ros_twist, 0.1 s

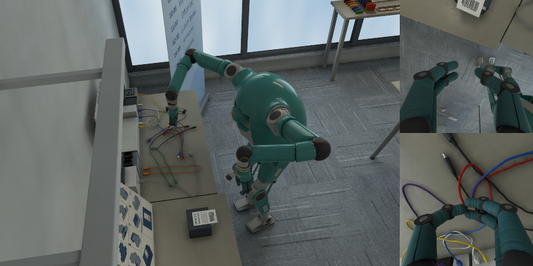R 426 -350 797, 0 -3 -100, 58 81 -3, 0, tips 0 -8 130, 12 5 131, -12 4 131. L 361 405 986, 1 -5 -100, 1 -100 5, 30, tips 0 24 145, 12 -23 146, -12 -23 146. Base. Camera 884 1300 2312, -26 -68 -69, -92 39 -5

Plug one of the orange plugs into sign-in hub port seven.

right_twist: {linear: {x: -0.001, y: 0.008, z: -0.002}, angular: {x: 0.64, y: -0.31, z: 0.44}}
right_gripper: {position: 0.000}
right_thumb: {thumb_x: 0.000, thumb_y: 0.000, thumb_z: 0.000}
right_index: {index_x: 0.000, index_y: 0.000, index_z: 0.000}
right_middle: {middle_x: 0.000, middle_y: 0.000, middle_z: 0.000}
left_twist: {linear: {x: 0.000, y: 0.000, z: 0.000}, angular: {x: 0.00, y: 0.00, z: 0.00}}
left_gripper: {position: 0.030}
left_thumb: {thumb_x: 0.000, thumb_y: 0.000, thumb_z: 0.000}
left_index: {index_x: 0.000, index_y: 0.000, index_z: 0.000}
left_middle: {middle_x: 0.000, middle_y: 0.000, middle_z: 0.000}
cmd_vel: {linear: {x: 0.000, y: 0.000}, angular: {z: 0.00}}
